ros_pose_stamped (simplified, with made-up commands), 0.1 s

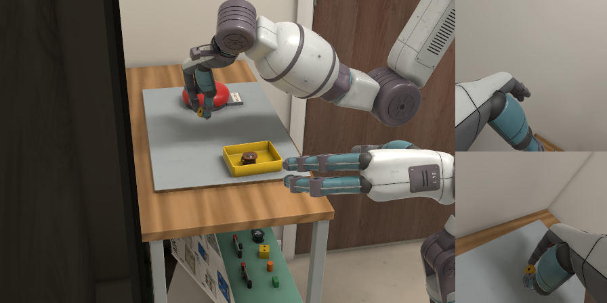R 665 -313 73, -1 2 -100, 27 -96 -2, 8, tips 22 38 153, 23 78 155, 9 55 80. L 627 240 242, 38 -86 -33, -92 -35 -16, 119, tips 21 13 152, 30 -130 154, 6 -130 154. Base. Camera 992 884 684, -27 -82 -51, -95 31 0
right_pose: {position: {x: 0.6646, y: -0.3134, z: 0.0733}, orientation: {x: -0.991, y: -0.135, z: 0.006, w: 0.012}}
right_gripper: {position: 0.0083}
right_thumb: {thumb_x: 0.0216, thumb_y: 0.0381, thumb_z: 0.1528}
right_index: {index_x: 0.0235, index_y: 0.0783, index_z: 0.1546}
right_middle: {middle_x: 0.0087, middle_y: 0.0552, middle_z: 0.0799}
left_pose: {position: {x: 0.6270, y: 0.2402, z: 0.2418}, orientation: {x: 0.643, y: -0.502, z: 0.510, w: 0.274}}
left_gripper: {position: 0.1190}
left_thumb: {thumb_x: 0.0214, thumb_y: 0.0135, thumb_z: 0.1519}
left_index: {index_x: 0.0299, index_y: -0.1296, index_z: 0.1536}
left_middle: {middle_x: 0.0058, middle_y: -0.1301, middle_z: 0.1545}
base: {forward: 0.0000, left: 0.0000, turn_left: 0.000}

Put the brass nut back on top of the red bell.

right_pose: {position: {x: 0.6569, y: -0.3314, z: 0.0877}, orientation: {x: -0.989, y: -0.131, z: -0.068, w: 0.023}}
right_gripper: {position: 0.0000}
right_thumb: {thumb_x: 0.0226, thumb_y: 0.0456, thumb_z: 0.1508}
right_index: {index_x: 0.0244, index_y: 0.0708, index_z: 0.1526}
right_middle: {middle_x: 0.0087, middle_y: 0.0552, middle_z: 0.0801}
left_pose: {position: {x: 0.6270, y: 0.2400, z: 0.2425}, orientation: {x: 0.643, y: -0.502, z: 0.510, w: 0.274}}
base: {forward: 0.0000, left: 0.0001, turn_left: 0.000}
